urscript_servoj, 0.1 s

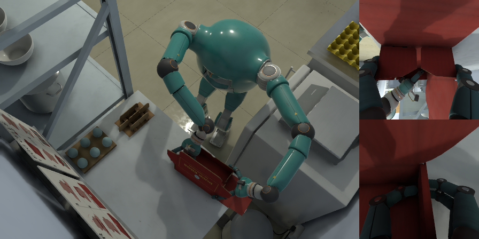R joints 143 20 -109 79 -113 71 13, 652 82 16, 74 -13 -66, -10 -99 8, 10, tips 0 -11 128, 12 16 131, -12 15 132. L joints 115 80 -91 62 -26 78 -3, 618 294 42, 4 -75 -67, 100 0 6, 126, tips 0 79 142, 12 -80 142, -12 -84 139. Torso joints 329. Base. Camera 1053 287 1376, -40 -21 -89, -53 84 4
servoj([2.4969, 0.3567, -1.9087, 1.3867, -1.9682, 1.2350, 0.2191]) # right
rq_move(235) # right
set_thumb([0.000, -0.011, 0.128]) # right
set_index([0.012, 0.016, 0.131]) # right
set_middle([-0.012, 0.015, 0.132]) # right
servoj([2.0145, 1.3908, -1.5920, 1.0791, -0.4498, 1.3636, -0.0607]) # left
rq_move(0) # left
set_thumb([0.000, 0.079, 0.142]) # left
set_index([0.012, -0.080, 0.142]) # left
set_middle([-0.012, -0.084, 0.139]) # left
set_torso([0.329])
set_base([0.000, 0.000, 0.0000])

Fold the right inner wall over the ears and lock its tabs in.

servoj([2.4878, 0.3528, -1.9359, 1.4177, -2.0275, 1.2226, 0.2770]) # right
rq_move(226) # right
set_thumb([0.000, -0.014, 0.128]) # right
set_index([0.012, 0.018, 0.130]) # right
set_middle([-0.012, 0.017, 0.131]) # right
servoj([2.0141, 1.3871, -1.5927, 1.0813, -0.4536, 1.3549, -0.0619]) # left
set_thumb([0.000, 0.090, 0.135]) # left
set_index([0.012, -0.089, 0.136]) # left
set_middle([-0.012, -0.092, 0.134]) # left
set_base([0.000, 0.000, 0.0002])
